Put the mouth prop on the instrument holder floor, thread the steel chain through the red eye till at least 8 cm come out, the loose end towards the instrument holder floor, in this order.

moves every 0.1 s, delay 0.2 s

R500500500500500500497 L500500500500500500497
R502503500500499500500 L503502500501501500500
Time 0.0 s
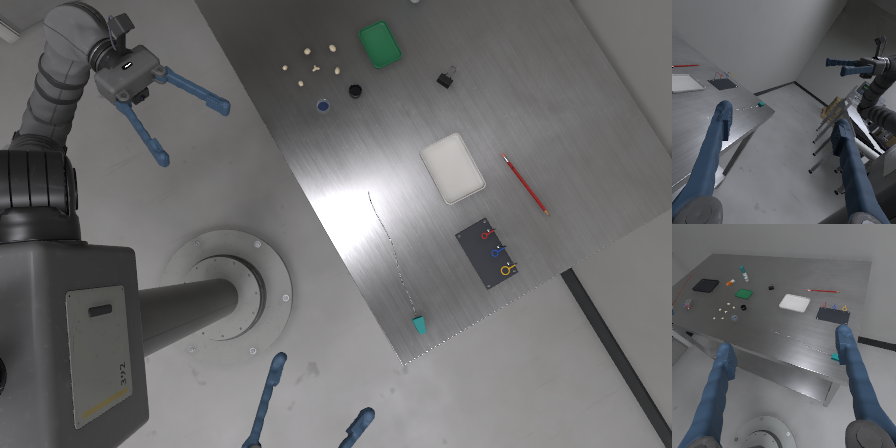C585 R497657209544551574585502448124e473677097 L444679301576507435442462428124e343731309

R506508500499497500491 L507505500502503501488
R512517500499494500500 L516510500504506501500
R519527500498491500482 L526516501507509502480
R527538499498487500500 L537522501511511503500
R534547499497484500490 L548528502514513504486
R539554498496482500500 L556532502517513504500
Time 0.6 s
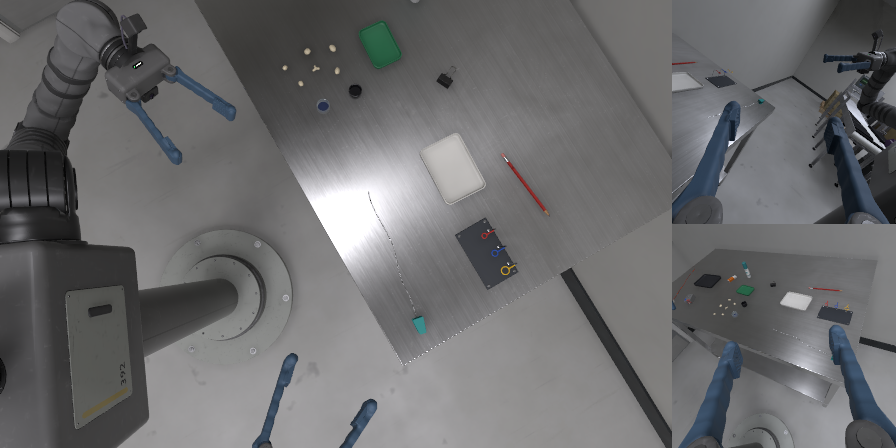C585 R501663209539552576588501453106e470683095 L450682302571511431438465430099e348728319

R541558498496481500490 L561535502518511504486
R542559498496480500500 L564536503519508504500
R542560498496480500491 L565536503520504503485
R542559498496480499500 L567536504520500503500
R541560498496480499490 L567534505520495503486e548470535
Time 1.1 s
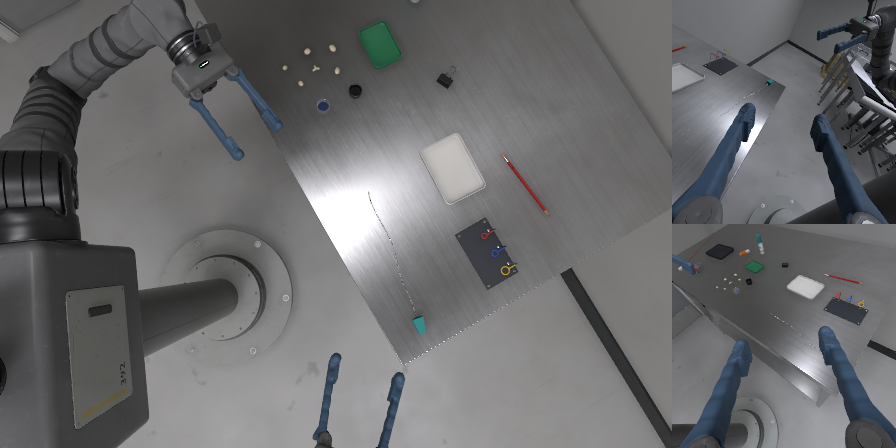C585 R516684209519556581597500477080e467692096 L472695302558530425428476435066e365716343

R541559498496480499500 L567532506520491503500e547472529
R542559498496480499490 L566530507519487503491e547474524
R542559498496480499500 L561527506518486503500e544477518
R541559498496480499494 L554523506515485503497e541482513
R539555498496482499500 L543517505512486502500e535489507
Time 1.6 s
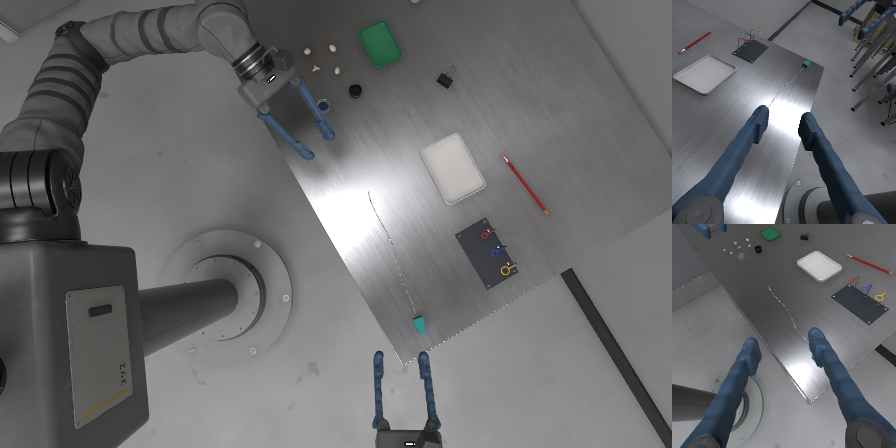C585 R531705209499560580600500502057e473694104 L495706304560549437432489427035e380707353

R535550498496484499497 L532512504509489502500
R529540498496487499500 L520507503506492501500
R522530498497490499500 L511503501
R514519498
hold
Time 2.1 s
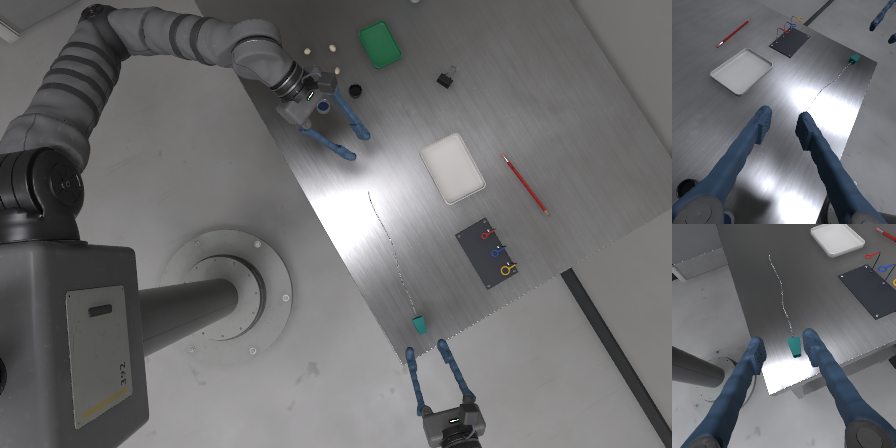C585 R546727208478563574596500528048e486690125 L512714306566561457446500416032e394702357

hold
hold
R501500500
hold
hold
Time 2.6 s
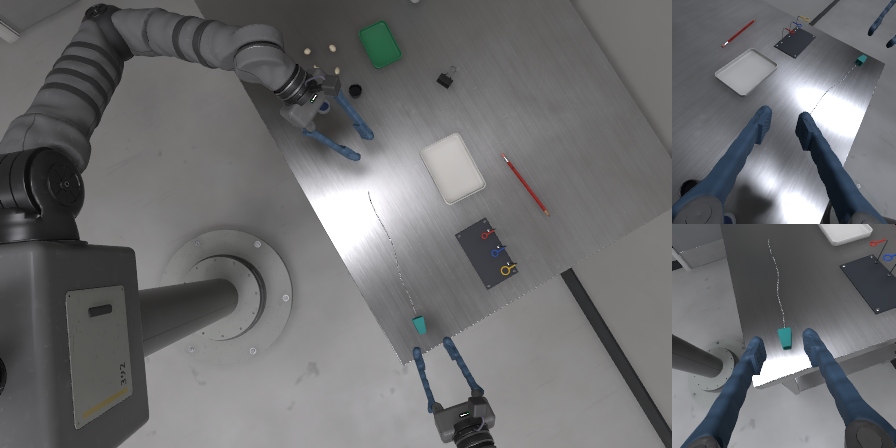C585 R549730208476564573595500531048e488689127 L513714306567561458447500415032e394702357

R500502502500499500500
R499505505
R497511509
R495517514
R494523518
R494526521
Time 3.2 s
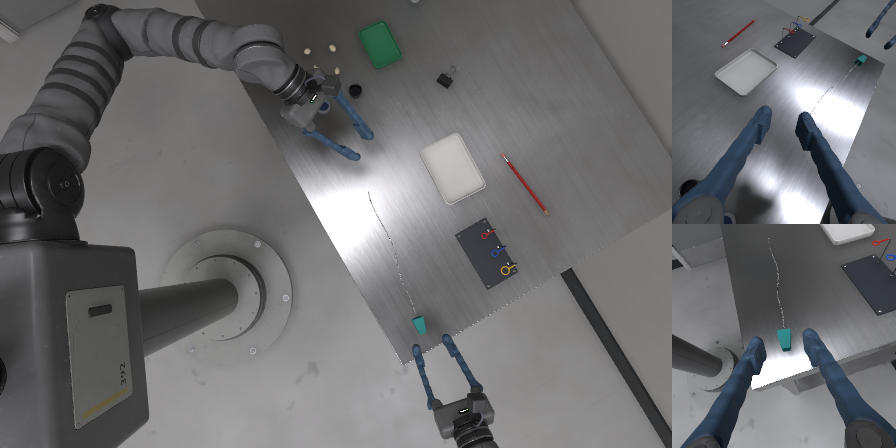C585 R549732209475564573595500532048e488690129 L513714306567561458447500415032e394702357

R494525520
R495521517
R496516512
R497512508
hold
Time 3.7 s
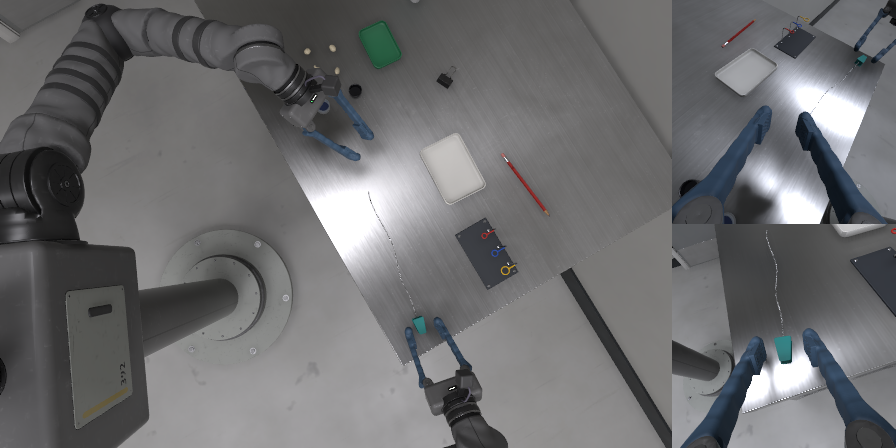C585 R546742217475564573595500532048e487695133 L513714306567561458447500415032e394702357

hold
R500501501
R500501501500500500464
hold
R500500500
hold
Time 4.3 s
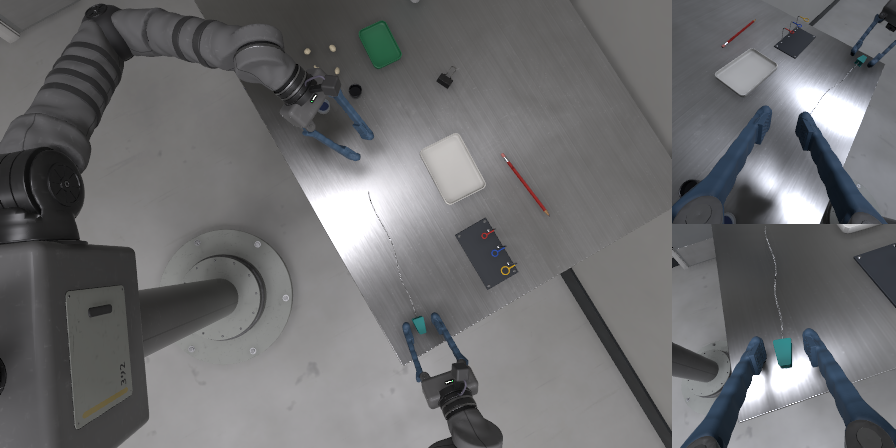C585 R546743218475564573595500532048e487696134 L513714306567561458447500415032e394702357

hold
hold
hold
hold
hold
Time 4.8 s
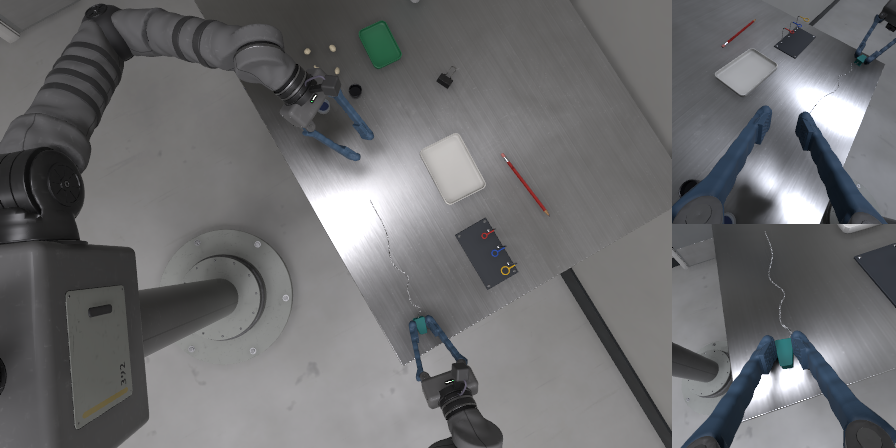C585 R546743218475564573595500532019e487696134 L513714306567561458447500415032e394702357

R500500500500500500490
hold
R500498500
R500495501
R501490504500502500500
R502486507500504500500
R503481511501506500500
R503476514501508500500e497504495
R504470519501511500500
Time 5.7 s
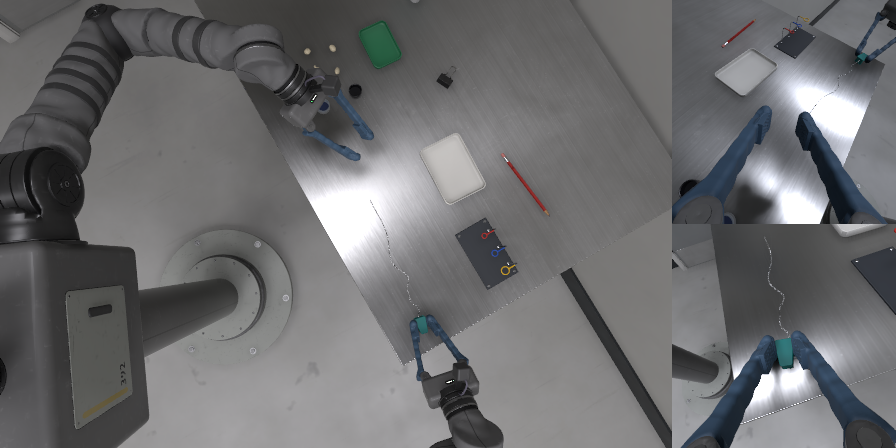C585 R546741219477564573595500531019e487696133 L513714306567561458447500415032e394702357

R504466523502513500500
R506461527502516499500
R507456531503518499500 L501500499
R508453535503521499500 L503501497
R508451538503523499500 L507503494
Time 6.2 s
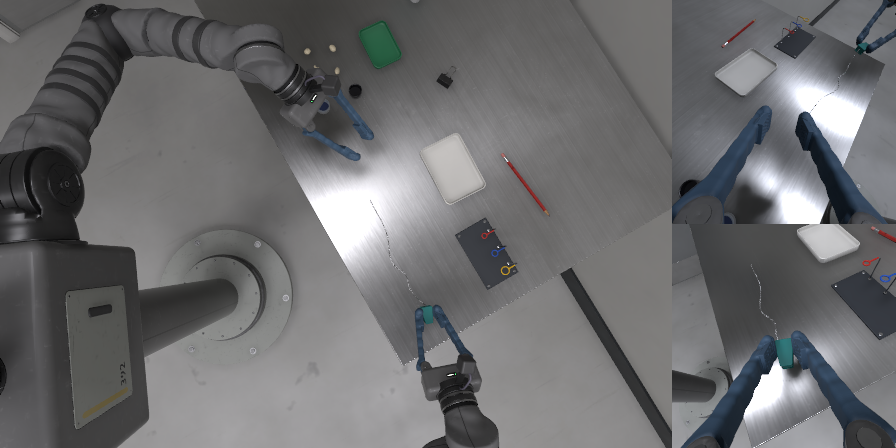C585 R548728228489563577599499514019e486697131 L513714306567561458447500415032e394702357

R509450540503524499500 L514505489
R509449541503525499500e506497516 L520508484
R509448541504525500500e508494521 L526510479
R509449541504525500500e510491526 L531512475
R509449540504524499500e512486529 L534513473
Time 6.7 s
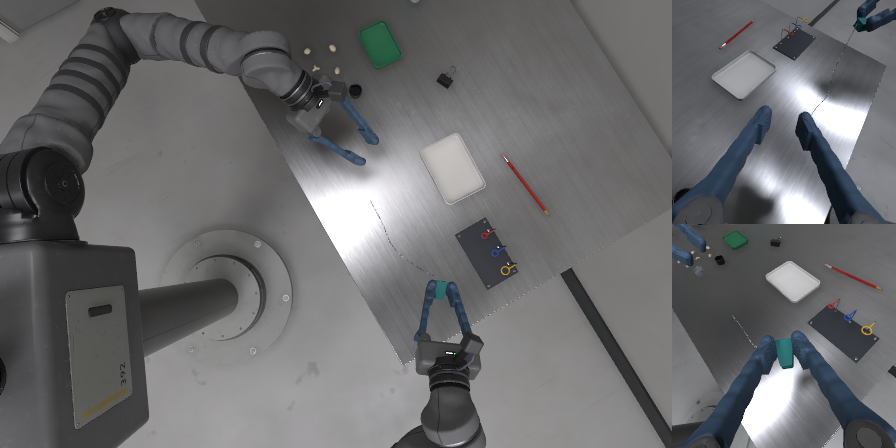C585 R551710243514561578599498484019e488696135 L517716303567561458447500415032e401705355

R509451539503524499500e513482533 L535514471
R508453537503523499500e513480534 L535514471
R507457534503521499500e512478535 L535514471
R506462529502519499500 L535514471
R505467525502516499500e510473527 L535514471
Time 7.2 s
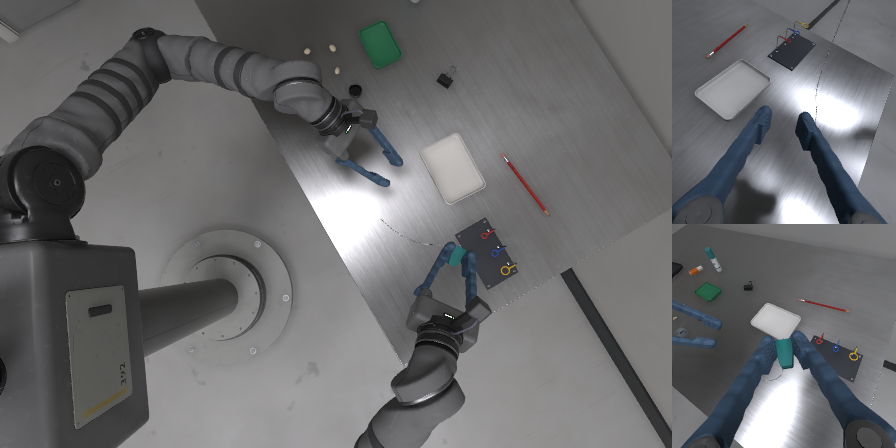C585 R554691258538558572589499454019e492689148 L531721292567561458446500416032e416711347

R505472521502513499500e509470520 L535514471
R504478517501511500500e508469514 L535514471
R503483513501508500500e506473510 L532512473
R502488509501506500500e505479506 L528511476
R501493505 L521508482
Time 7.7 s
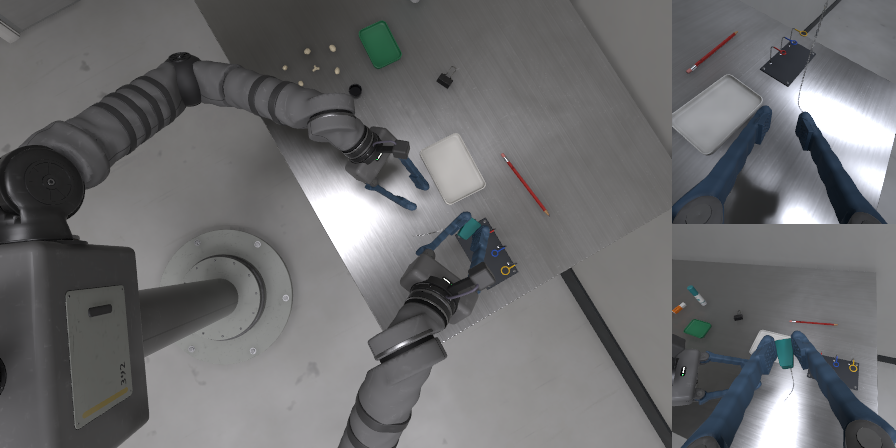C585 R556680266551556565578500438019e495680155 L543726282567561458446500416032e427715339

L515506487
L509503493
hold
hold
hold
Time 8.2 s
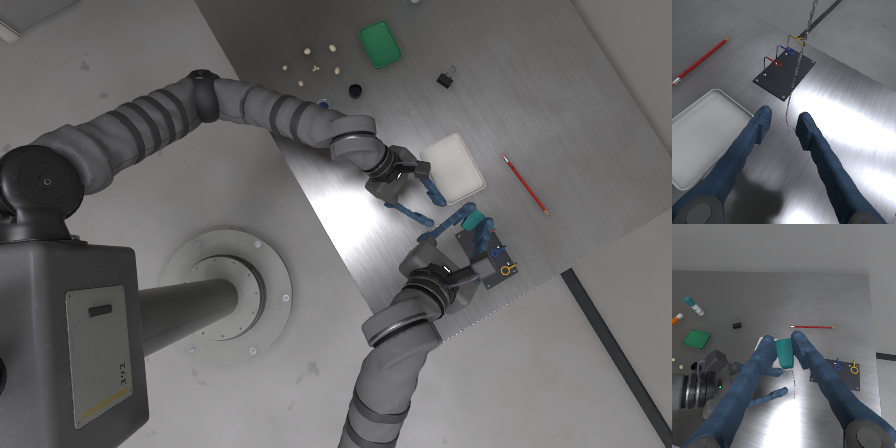C585 R556677269555556562575500434019e496675156 L552729275567561458447500415032e435717332

R500500500
hold
hold
hold
hold
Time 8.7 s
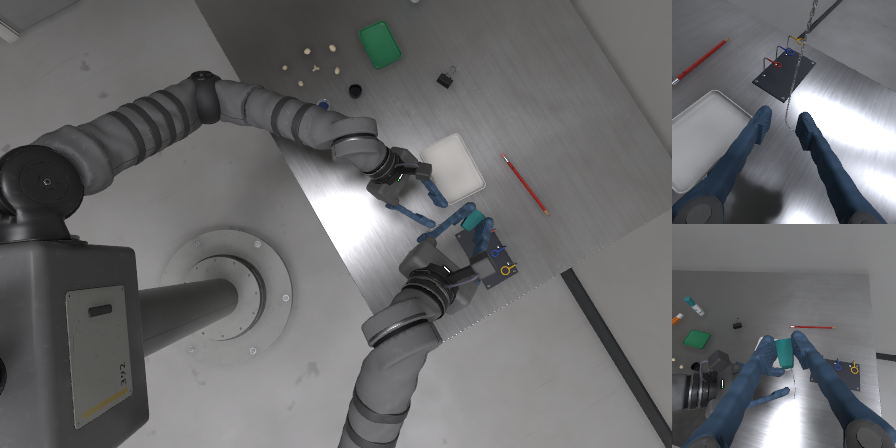C585 R556677269555556562575500434019e496675156 L552729275567561458447500415032e435717332

hold
L501500499
L503500497500500500495
L507500494
L510500491500500500491
L512500489
L512500488500500500490
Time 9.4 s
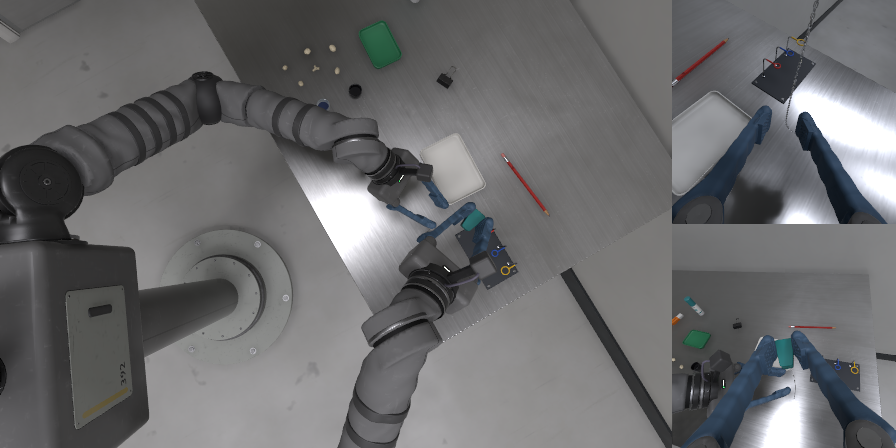C585 R556677269555556562575500434019e496675156 L553729274567561458447500415032e436717331

L510500490
L508500492
hold
hold
hold
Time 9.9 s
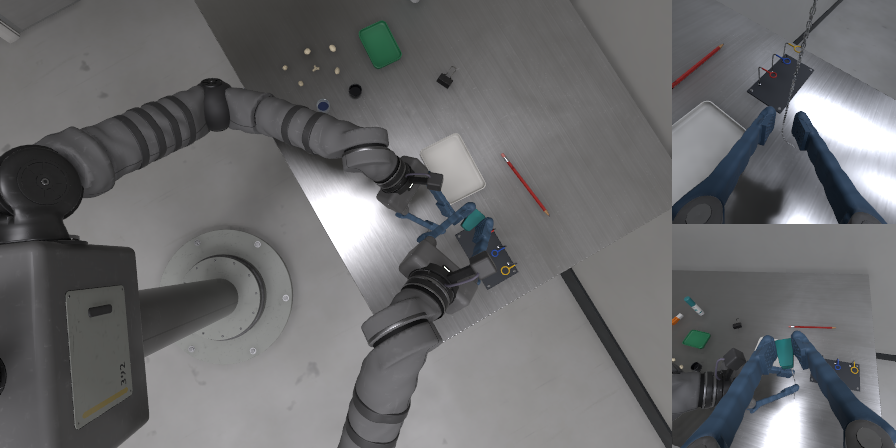C585 R556677269555556562575500434019e496675156 L557730271567561458447500415022e440716328

L500500500500500499478
hold
hold
L500500500500500500500
hold
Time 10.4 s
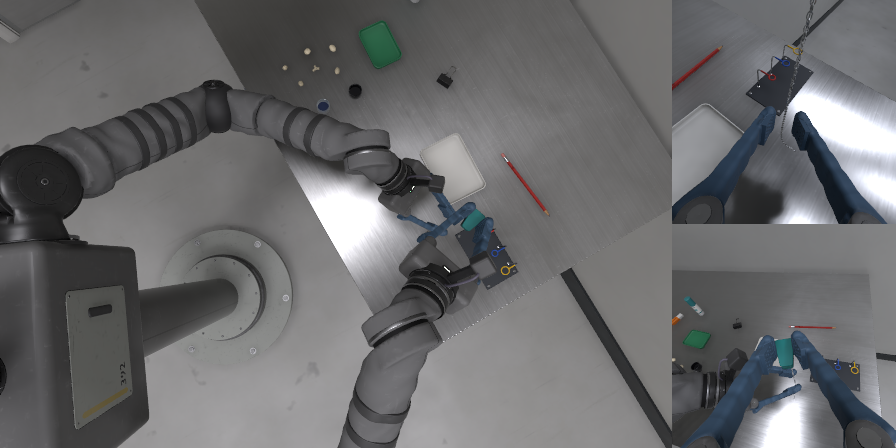C585 R556677269555556562575500434019e496675156 L557729270567561458447500415022e440717327

hold
hold
hold
hold
hold
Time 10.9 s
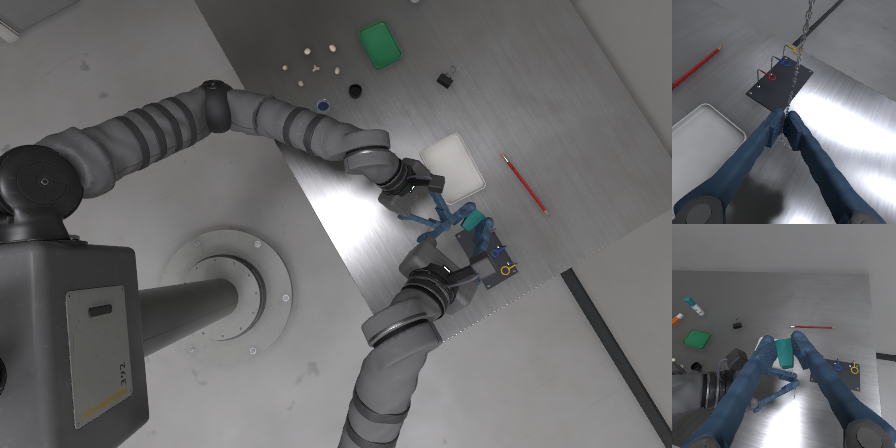C585 R556677269555556562575500434019e496675156 L557730270567561458447500415000e440717327

hold
hold
hold
hold
hold
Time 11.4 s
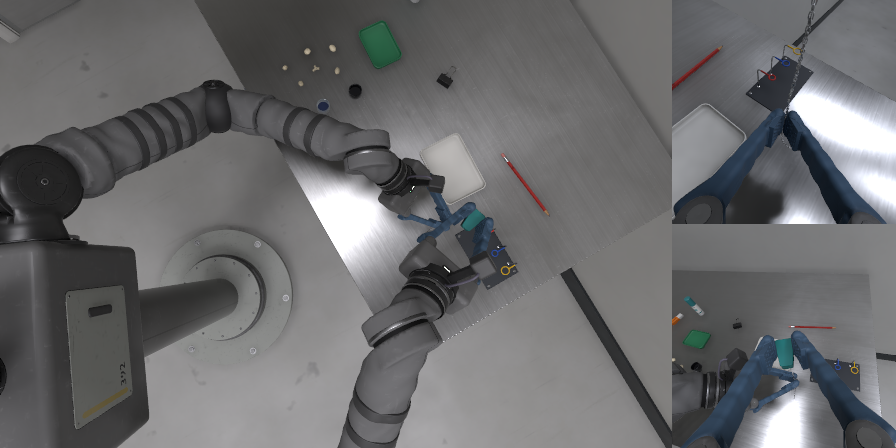C585 R556677269555556562575500434019e496675156 L557730270567561458447500415000e440717327

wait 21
R503501498
R507503494e501495494
R515506489e501493489
R521510483
R527515479500500500500
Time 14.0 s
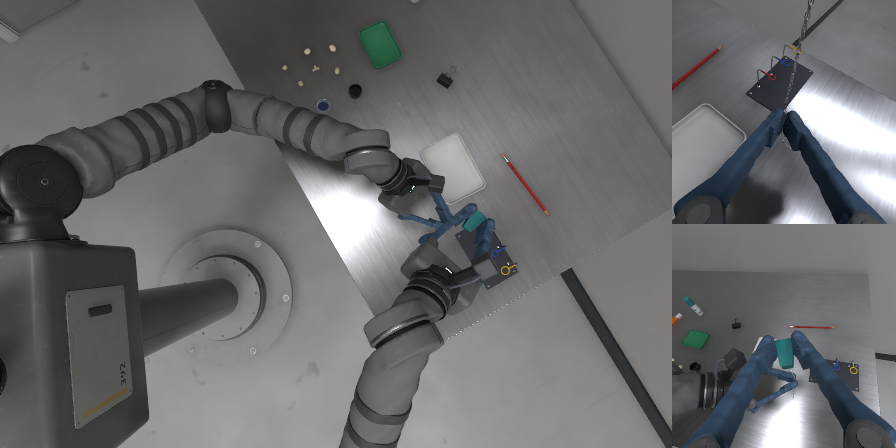C585 R558677268555556562575500434019e497674155 L557730270567561458447500415000e440717327

R529522477
R530530476
R527537478
R522545480500501500500
R517551482499503501500
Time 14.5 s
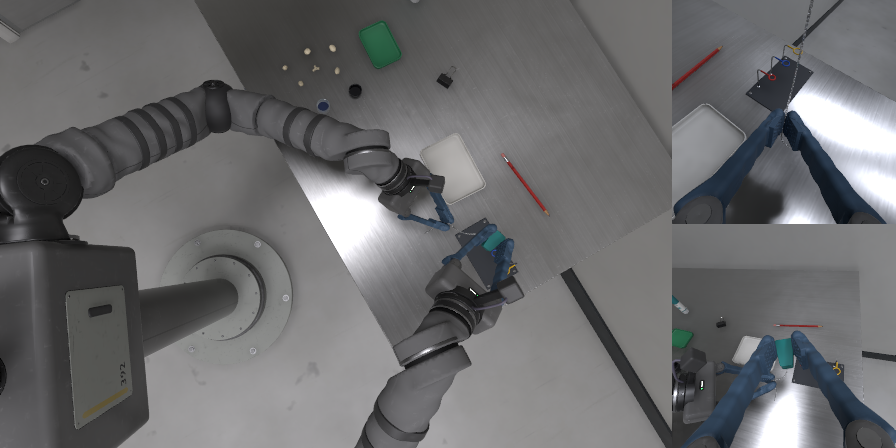C585 R569686259554556562575500434019e496678150 L557730270567561458447500415000e440717327

R510556483498506502500 L500499500
R504560483497508503500 L500498500
R499563484495510504500 L500495500
R496564485495511505500 L500493500
R496562489495510504500 L500490500
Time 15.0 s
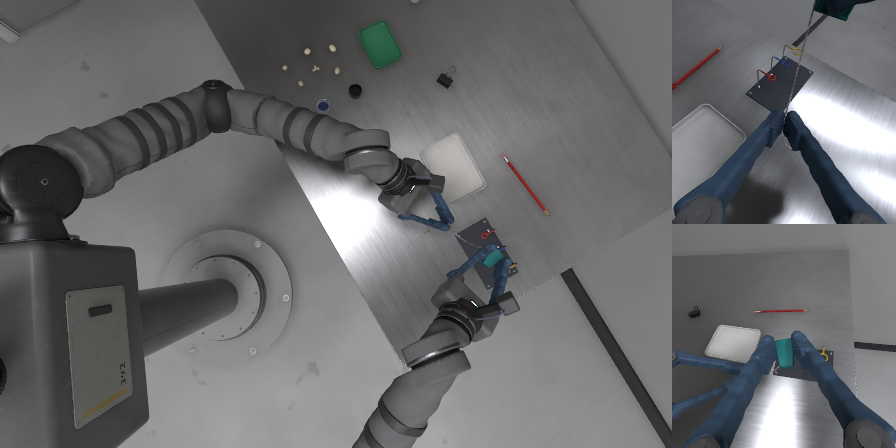C585 R573705253557559558571500430019e493686147 L557729270567561458447500415000e440717327

R498561493496508503500 L500488500
R502555498498505502500 L500486500
R507549503499503501500 L500485500
R512539509 L500485500
R516531513 L500486500
